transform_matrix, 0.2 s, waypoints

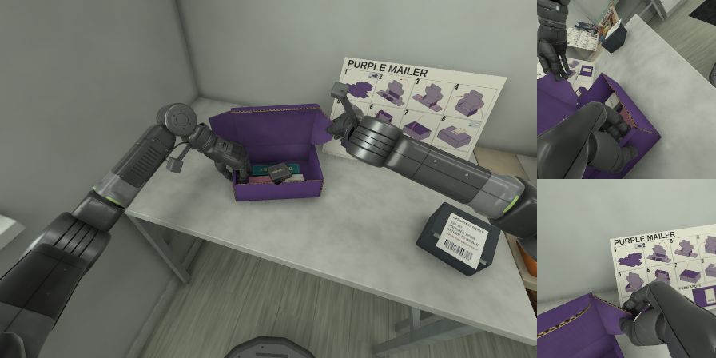R 616 -127 177, 53 47 -71, 74 -67 12, 0, tips 17 48 122, 22 60 125, 4 62 123, -13 58 121, -27 61 110. L 539 120 62, 16 -2 -99, 6 100 -1, 3, tips 16 -36 125, 22 -56 124, 4 -53 124, -13 -51 121, -27 -52 109. Base. Head 3 44. Camera 111 4 544, 67 4 -75, 5 -100 0
right matrix: 0.417 0.736 0.533 0.616 0.582 -0.666 0.465 -0.127 0.698 0.117 -0.706 0.177; gripper: 0.000; thumb: 0.017 0.048 0.122; index: 0.022 0.060 0.125; middle: 0.004 0.062 0.123; ring: -0.013 0.058 0.121; little: -0.027 0.061 0.110
left matrix: -0.985 0.057 0.160 0.539 0.055 0.998 -0.016 0.120 -0.161 -0.007 -0.987 0.062; gripper: 0.003; thumb: 0.016 -0.036 0.125; index: 0.022 -0.056 0.124; middle: 0.004 -0.053 0.124; ring: -0.013 -0.051 0.121; little: -0.027 -0.052 0.109
base: 0.000 0.000 0.000
head: 0.052 0.768

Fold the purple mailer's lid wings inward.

right matrix: 0.311 0.844 0.437 0.621 0.655 -0.524 0.545 -0.136 0.689 0.116 -0.715 0.176; thumb: 0.020 0.071 0.109; index: 0.020 0.040 0.117; middle: 0.004 0.058 0.121; ring: -0.013 0.059 0.122; little: -0.027 0.060 0.110
left matrix: -0.985 0.054 0.162 0.539 0.051 0.999 -0.018 0.119 -0.163 -0.010 -0.987 0.062; gripper: 0.000; thumb: 0.023 -0.071 0.107; index: 0.020 -0.040 0.117; middle: 0.004 -0.045 0.120; ring: -0.012 -0.046 0.119
